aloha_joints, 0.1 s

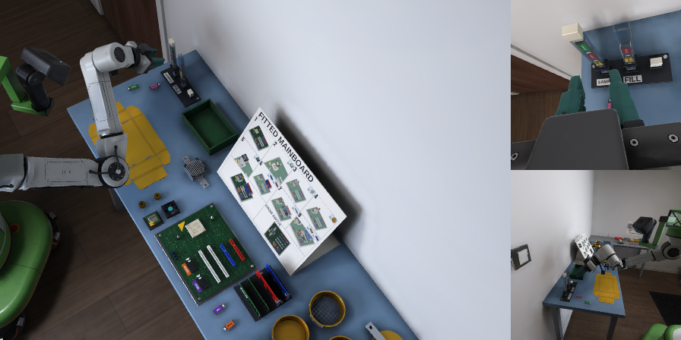R joints -26 53 -64 111 21 -91 59, 616 582 979, 35 67 -66, 78 -60 -20, 31. Torso joints 337. Base. Camera 1105 -543 2425, -5 48 -88, 98 21 6
[-0.447, 0.928, -1.109, 1.944, 0.360, -1.585, 1.030, 0.33, 0.337, 0.000, 0.000, 0.000]

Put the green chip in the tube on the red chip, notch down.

[-0.482, 0.953, -1.042, 1.922, 0.542, -1.668, 1.027, 0.33, 0.338, 0.000, 0.000, 0.000]
